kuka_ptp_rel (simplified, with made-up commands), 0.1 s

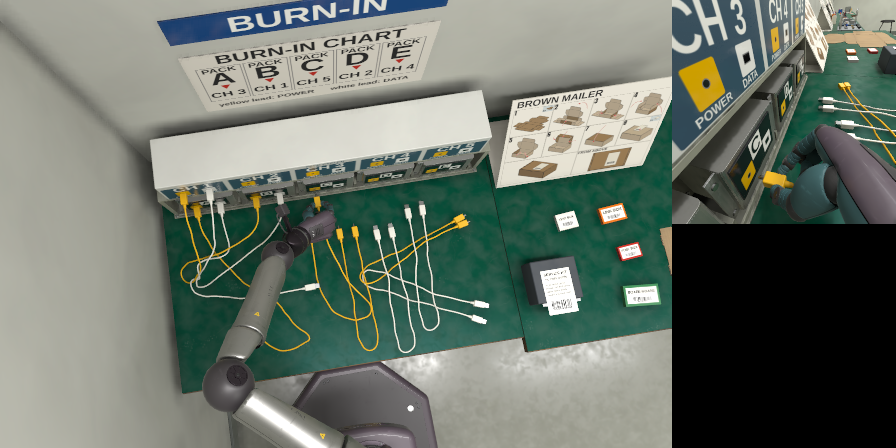R joints -45 81 -51 79 -6 21 146, 706 17 66, 64 -1 -77, -2 -100 0, 3, tips 15 34 124, 16 60 125, 7 45 63, -10 42 56, -22 42 51. Torso joints 698. Base. Camera 363 34 1581, 18 -4 -98, -17 -99 0

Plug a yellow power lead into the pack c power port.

PTP_REL {A1 -0.18, A2 0.50, A3 -0.36, A4 -0.33, A5 0.15, A6 -0.02, A7 0.50}
GRIP(0.0)
